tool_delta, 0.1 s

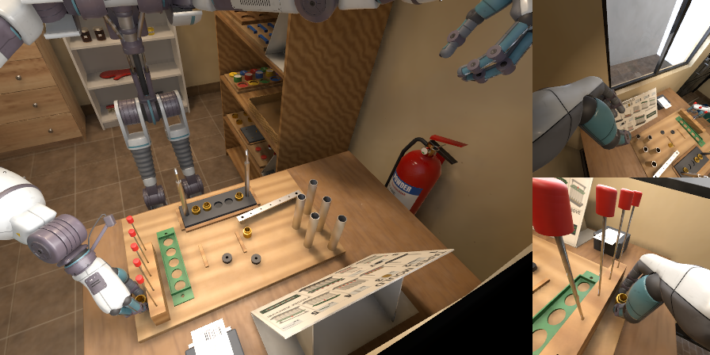R -299 763 303, 27 95 17, 52 0 -85, 9, tips 21 36 153, 24 77 154, 9 54 80. L 370 211 536, -53 85 4, -21 -18 96, 42, tips 22 -27 153, 30 -89 155, 6 -89 154. Base. Camera 807, 3 71 71, 100 -4 0

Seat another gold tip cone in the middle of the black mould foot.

R511500467500500500491t501512497i502488496m500502499 L500500500500500500501t500500500i500501500m500499501 B500500500
